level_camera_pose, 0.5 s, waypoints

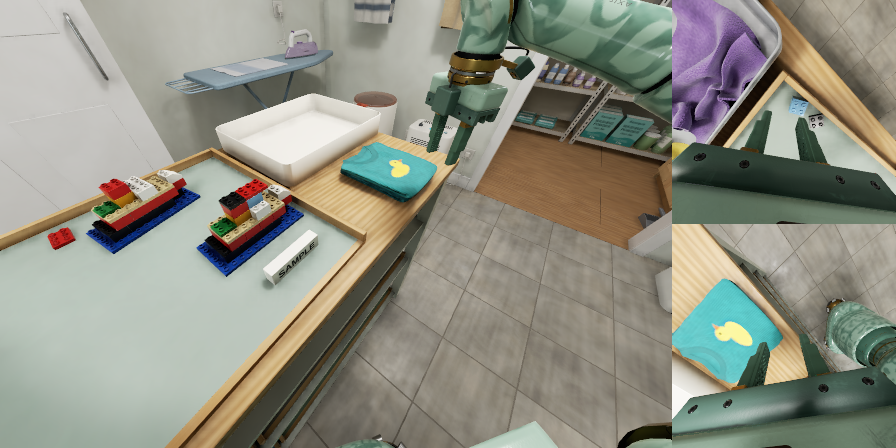R 205 216 401, 0 100 0, 40 0 -92, 42. L -787 235 9, 0 100 0, 19 0 98, 35. Base. Head -14 46. Camera 352, 0 72 69, 100 0 0
R551554350500600500540500408042 L303559252500600500519500598035 B500500500 E500500

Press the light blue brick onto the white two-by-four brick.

R551554350501600500540500408042 B500496480
